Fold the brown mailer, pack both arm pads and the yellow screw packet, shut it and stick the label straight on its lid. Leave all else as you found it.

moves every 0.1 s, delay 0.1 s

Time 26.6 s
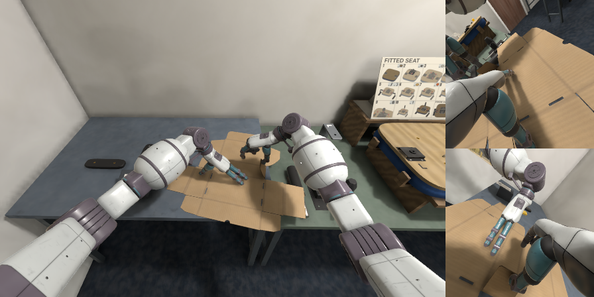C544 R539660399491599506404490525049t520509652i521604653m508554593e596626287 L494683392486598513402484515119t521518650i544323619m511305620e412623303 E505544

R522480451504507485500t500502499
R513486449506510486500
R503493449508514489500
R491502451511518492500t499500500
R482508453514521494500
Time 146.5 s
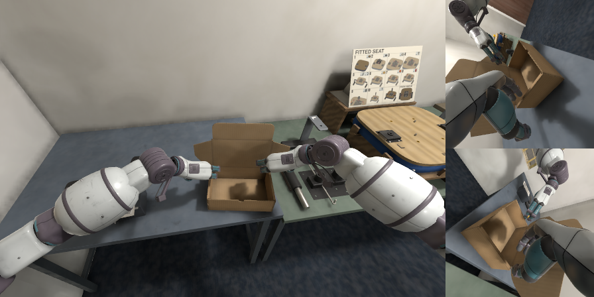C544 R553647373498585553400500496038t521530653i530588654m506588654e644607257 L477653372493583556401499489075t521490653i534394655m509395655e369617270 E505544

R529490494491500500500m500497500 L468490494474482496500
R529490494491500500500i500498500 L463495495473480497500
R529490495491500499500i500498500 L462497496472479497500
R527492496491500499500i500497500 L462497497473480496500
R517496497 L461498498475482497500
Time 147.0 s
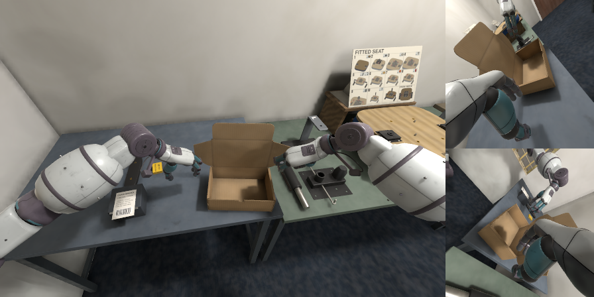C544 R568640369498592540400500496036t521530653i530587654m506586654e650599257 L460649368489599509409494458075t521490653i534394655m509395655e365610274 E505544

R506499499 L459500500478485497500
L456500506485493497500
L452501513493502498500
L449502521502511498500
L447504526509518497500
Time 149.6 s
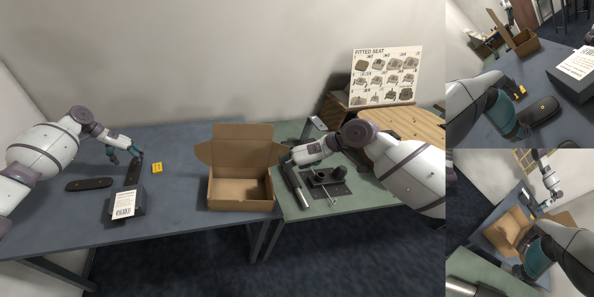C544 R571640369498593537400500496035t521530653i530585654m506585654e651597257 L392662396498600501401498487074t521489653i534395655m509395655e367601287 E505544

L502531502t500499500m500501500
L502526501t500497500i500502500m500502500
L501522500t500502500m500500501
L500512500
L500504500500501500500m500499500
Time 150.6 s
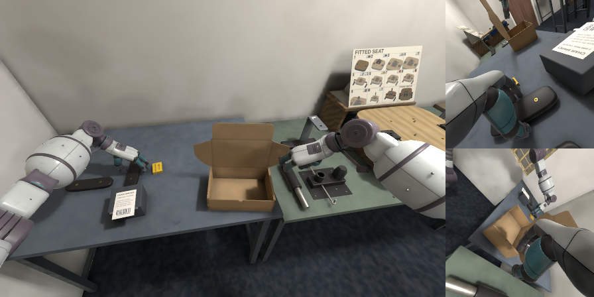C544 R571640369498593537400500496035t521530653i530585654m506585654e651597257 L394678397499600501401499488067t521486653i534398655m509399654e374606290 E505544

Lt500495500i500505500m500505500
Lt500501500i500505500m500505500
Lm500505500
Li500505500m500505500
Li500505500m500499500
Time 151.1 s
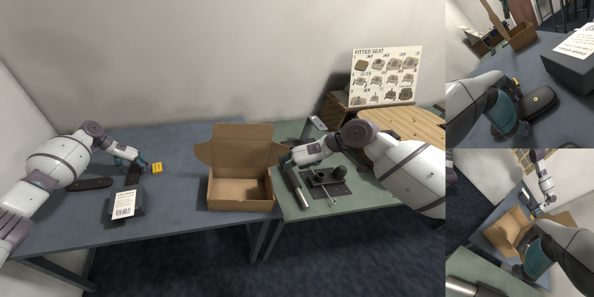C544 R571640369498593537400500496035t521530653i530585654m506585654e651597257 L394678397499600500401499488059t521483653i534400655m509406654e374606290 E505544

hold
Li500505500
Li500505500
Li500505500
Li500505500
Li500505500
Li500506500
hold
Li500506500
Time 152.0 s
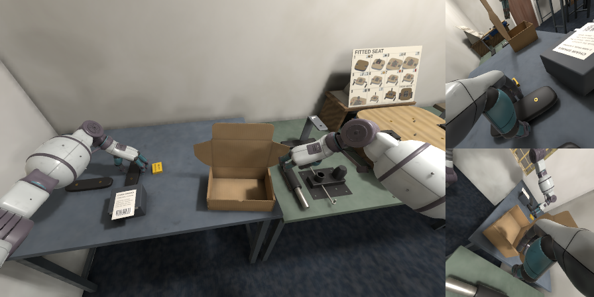C544 R571640369498593537400500496035t521530653i530585654m506585654e651597257 L394678397499600500401499488059t521484653i534404655m509405654e374606290 E505544

Li499507499
hold
Li500506500
Lt500495500i500502500m500502500
Lt501486499i499506499m500506499
Lt501477497i499510498m500510498
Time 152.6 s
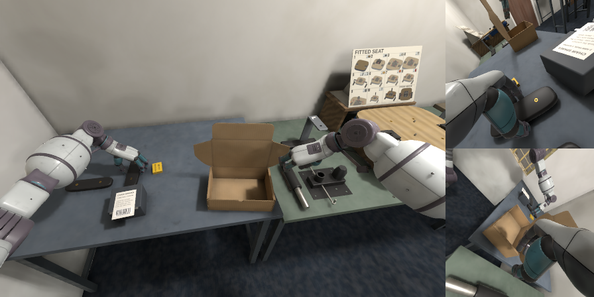C544 R571640369498593537400500496035t521530653i530585654m506585654e651597257 L394678397499600500401499488055t521483653i534408655m509406654e374606290 E505544

Lt502477496i498513497m500510497
L499501500t501476496i498516497m500512497
L499490499
L499476500e489489495
L499461500t502476496
L501453499
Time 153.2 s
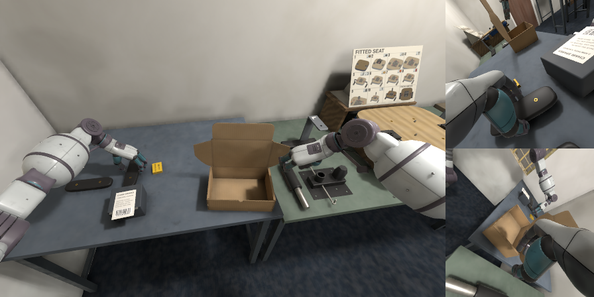C544 R571640368498593537400500496035t521530653i530585654m506585654e651597256 L394674396498600500401498488051t521480653i533409655m509408654e372604288 E505544

L503452497500498500500
L506454496500495500500
L514467491500488500500
L524481485500480500500
L532493480500474499500
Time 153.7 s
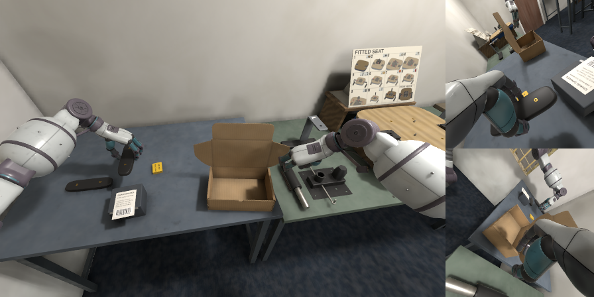C544 R571640369498593537400500496035t521530653i530585654m506585654e651597256 L397651395497600501402498479051t521480653i533409655m509408654e363599283 E505544

L535497477501470499500
L538500476501469499500e480498463
L539500476501469499500e484498469
L539500477501468499500
L539502476501468499500
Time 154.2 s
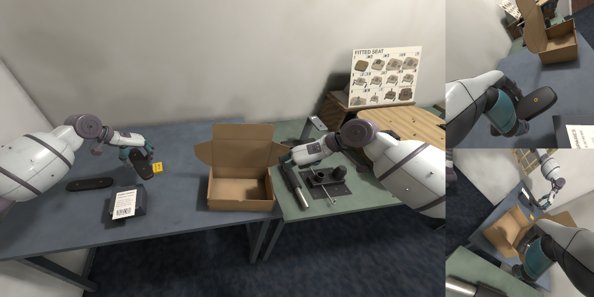C544 R571640369498593537400500496035t521530653i530585654m506585654e651597257 L415649384497600500426498433051t521480653i533409655m509408654e353599266 E505544

L538499477501469499500
L538499478501469499500
L540500479501471500500
L543501481501474500500
L547501485501479500500
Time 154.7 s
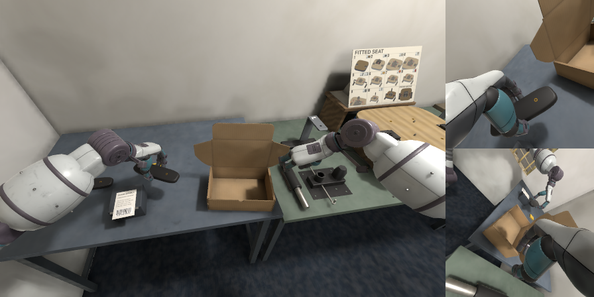C544 R571640369498593537400500496035t521530653i530585654m506585654e651597257 L436649372498600500473500404051t521480653i533409655m509408654e357609259 E505544

L551501490500484500500
L556502494500491501500
L561503497500496501500
L563504499
L563503500
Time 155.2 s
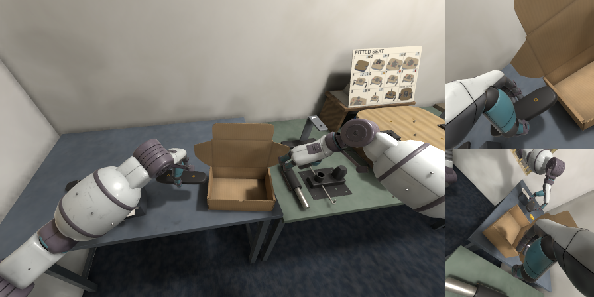C544 R571640369499593537400500496035t521530653i530585654m506585654e651597257 L463650367498600501498501400051t521480653i533409655m509408654e379628267 E505544

L562503499
L563502499
L563503499e551512522
L563502499e550508521
L562503499e551507518
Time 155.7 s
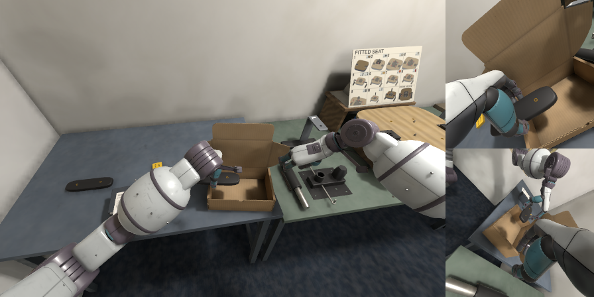C544 R571640369499593537400500496035t521530653i530585654m506585654e651597257 L496652367498600501498501400051t521480653i533409655m509408654e407638280 E505544

L558502499t503476495i499514497m499511497e549505515
L537501500
L513500500
hold
hold
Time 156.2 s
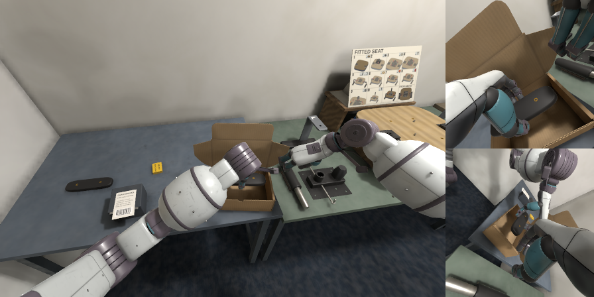C544 R571641369498593537400500496035t521530653i530585654m506585654e650597257 L519653367497600501498501400051t522480653i534409655m509409654e426640286 E505544

hold
hold
L501499500
L501498499
hold
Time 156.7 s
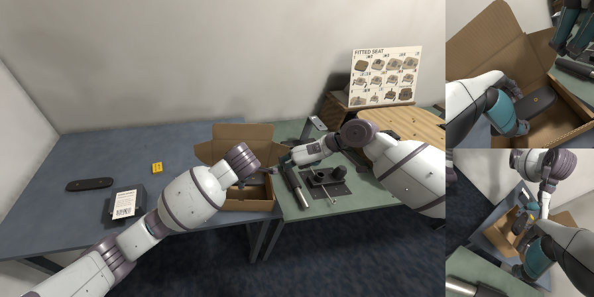C544 R571641369498593537400500496035t521530653i530585654m506585654e651597257 L519653367498600501498501400051t522480653i534409655m509409654e426640286 E505544

hold
hold
hold
L498516502
L496532503
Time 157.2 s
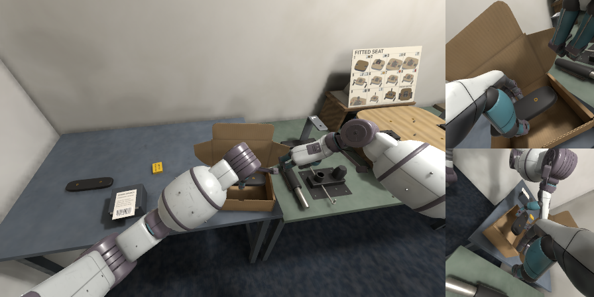C544 R571640369498593537400500496035t521530653i530585654m506585654e651597257 L519653367498600501498501400051t522480653i534409655m509409654e426640286 E505544

L496541502
L498538502e494506488
L500536501e495505490
L500534500e497505490
L500528499
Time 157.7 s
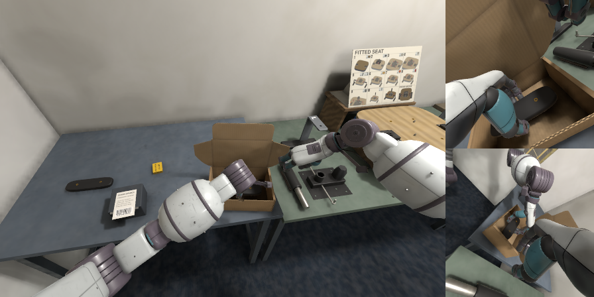C544 R571640369498593537400500496035t521530653i530585654m506585654e651597257 L518673368498600501498500400051t522480653i534409655m509409654e424643280 E505544

L499521500
L500511500
L499508499
hold
hold
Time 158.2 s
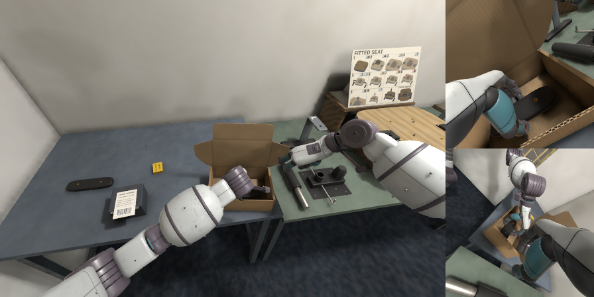C544 R571641369498593537400500496035t521530653i530585654m506585654e651597257 L518679369499600501498501400051t521481653i534409654m509409654e424645278 E505544

L500509499t501481498i499510499m500507498
Lt500493500i500503500m500503500
Lt500501500i500499500m500499500
hold
L499509500t500501500i500499500m500499500
Li500498500m500499500
Lt501503500i500496500m500497500
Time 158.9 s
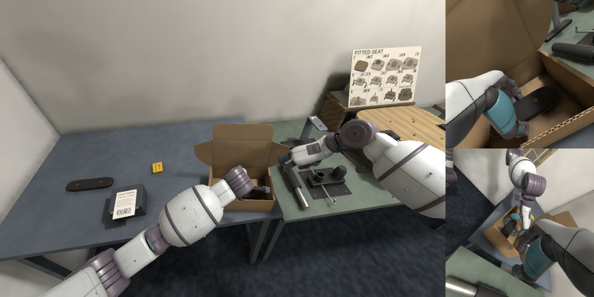C544 R571641369498593537400500496035t521530653i530585654m506585654e651597257 L518679368499600501498501400054t521483652i533409654m509407654e423645278 E505544

hold
L499505500t501504500i500496501
L500486499i500495501m500498500
L499464500t501504501m500498500e500494512
L495449501t500499500m500498500e498489517
L487453500t500496500e493489514
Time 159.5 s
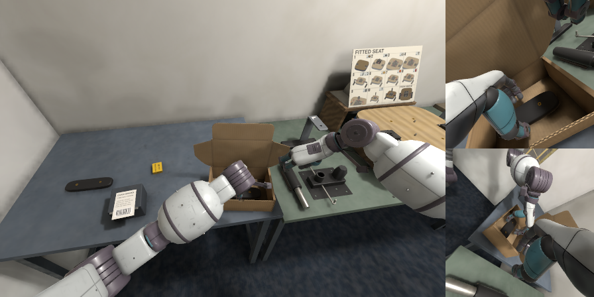C544 R571640369498593537400500496035t521530653i530585654m506585654e651597256 L517669368498600501498501400063t522487653i534403655m509404654e423644279 E505544

L474465499499499500500t500496500e484491506
L461476500t500497501e472492499
L449485502499498500500e461491492
L441490502500498501500e455490487
L437493502500498501500e451488483
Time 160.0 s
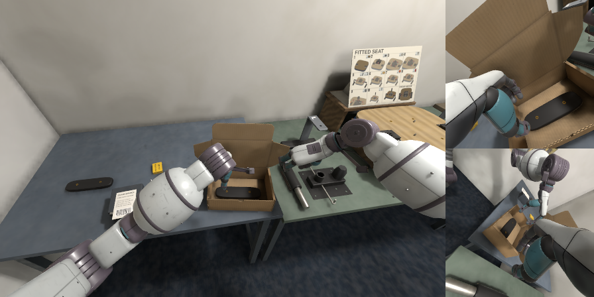C544 R571640369498593537400500496035t521530653i530585654m506585654e651597257 L499654368498600501500501400059t522482653i533403655m509403654e412639281 E505544

L437494501500498500500e451486481
L438494502499498500500e452484480
L438495502499498500500e454482479
L438495502e455480478
L437496502500498500500e455478477
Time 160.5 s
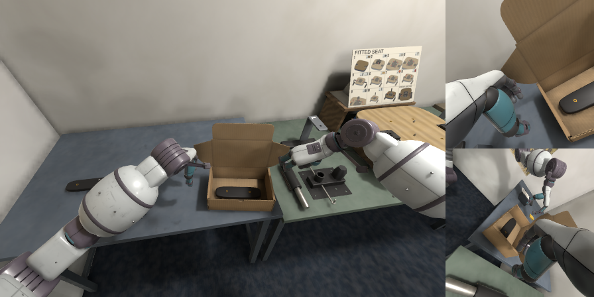C544 R571640369498593537400500496035t521530653i530585654m506585654e651597257 L466651369498600501503501400059t522482654i533403655m509403654e386631271 E505544

L437497503500498500500e458476476
L437499504500498500500e460475476
L438500505500498501500e463473476
L438502505500497501500e466473477
L437500506500497500500
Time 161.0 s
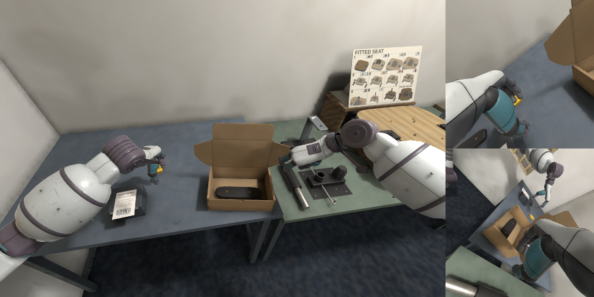C544 R571640369498593537400500496035t521530653i530585654m506585654e651597257 L433649371498600501506501400059t522482654i533403655m509403654e364618258 E505544

L437503505
L437502505500498500500
L437502505500497500500
L437503505
L438504505500498500500
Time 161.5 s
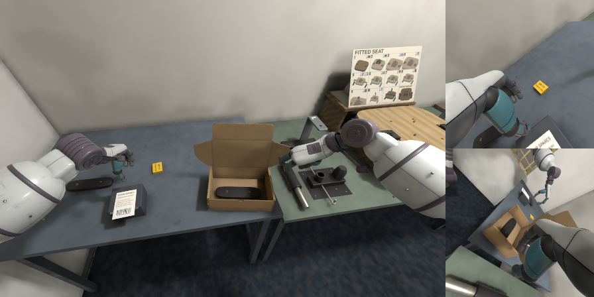C544 R571640369498593537400500496035t521530653i530585654m506585654e651597257 L399650374498600500510500401059t522482654i533403655m509403654e349603247 E505544

L438507505500498501500
L439511505500498501500e486476489
L440514506501498500500
L440517506
L441520505500498500500
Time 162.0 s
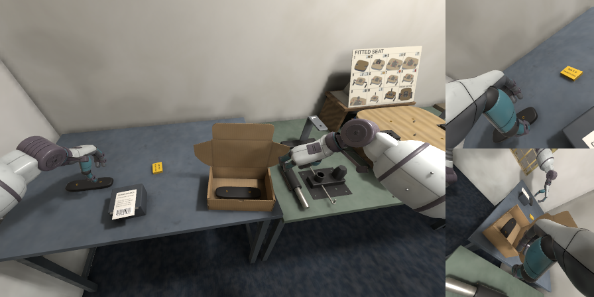C544 R571640369498593537400500496035t521530653i530585654m506585654e651597257 L367654377499600501513501401059t522482654i533403655m509403654e341590240 E505544

L445519505
L465512503
hold
hold
hold
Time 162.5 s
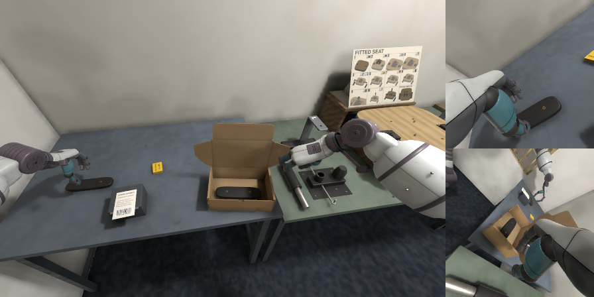C544 R571640369498593537400500496035t521530653i530585654m506585654e651597257 L348660378499600500515501401059t522482654i533403655m509403654e340588239 E505544

hold
L500501500
hold
L499501500
hold
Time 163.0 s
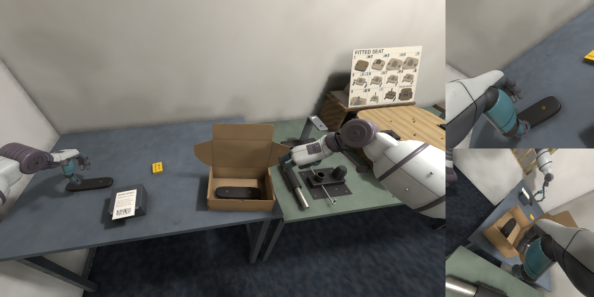C544 R571640369498593537400500496035t521530653i530585654m506585654e651597257 L349661378498600501515501401059t522482654i533403655m509403654e340588239 E505544

hold
hold
L500515502t499503500i500496500m500496501
L499529504t499505500i500495500m500495501
L500535504m500496500
L499530504t500502500
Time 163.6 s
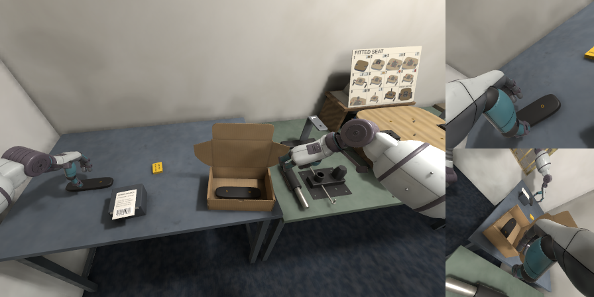C544 R571640369498593537400500496035t521530653i530585654m506585654e651597257 L348667379499600500515500401064t521484654i533400655m509400655e342592241 E505544

L500526502
L500521501
L500512500
L500505500
hold
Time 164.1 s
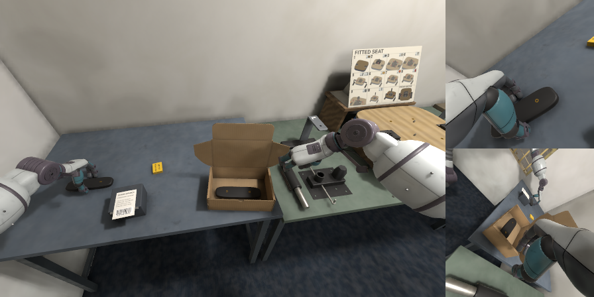C544 R571640369498593537400500496035t521530653i530585654m506585654e651597257 L348678380499600501515501401068t521487653i533399655m509398654e346599242 E505544

hold
Lt500498500i500502500m500502500
Lt500494500i500505500m500505500
Lt500495500
Lm500505500
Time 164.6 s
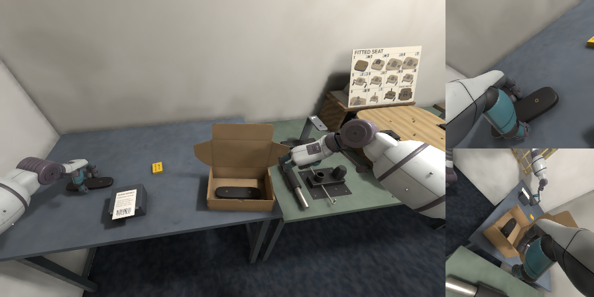C544 R571641369498593537400500496035t521530653i530585654m506585654e651597257 L348678380499600501515501401066t521486653i533399655m509401654e345599243 E505544

Lt500495500i500505500m500505500
Li500505500m500505500
Lt500495500m500505500
Li500505500m500505500
Lt500495500i500505500m500505500
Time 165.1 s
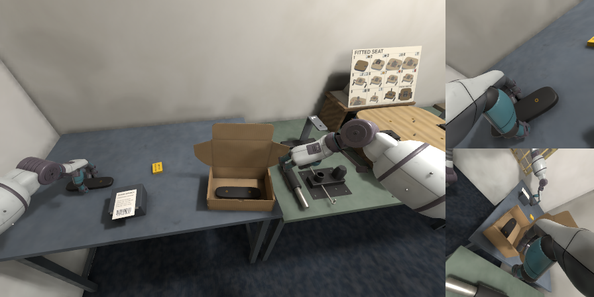C544 R571640369498593537400500496035t521530653i530585654m506585654e651597257 L348678380499600501515501401059t521485654i534402655m509409654e346599243 E505544

Lt500499500i500505500m500499500
Li500505500m500499500
L500505499i500505500
Li500505500
Li500506500
Li500506500
Li500507500
Li500507500
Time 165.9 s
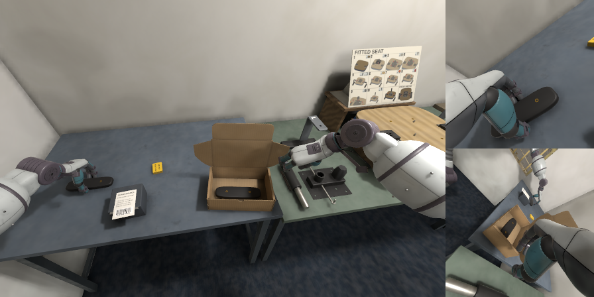C544 R571640369498593537400500496035t521530653i530585654m506585654e651597257 L348678380498600501515502401057t521486654i534408655m509409655e346599242 E505544

Li499508500
Li499508499
Li499506499
Lt501489499i499508498m500504499
Lt501480498i499511498m500508498
L500503498t502473496i498515497m500511497
L502493498
